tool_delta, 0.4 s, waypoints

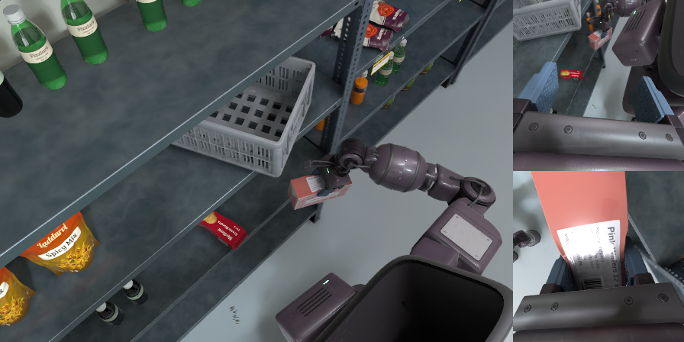R 174 1160 651, -43 90 -6, -31 -9 95, 52. L -57 709 65, 37 36 86, 82 31 -48, 94. Camera 1415, -2 86 52, 100 2 0

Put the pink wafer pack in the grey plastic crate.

R523488400482502496494 L501500500500500500500
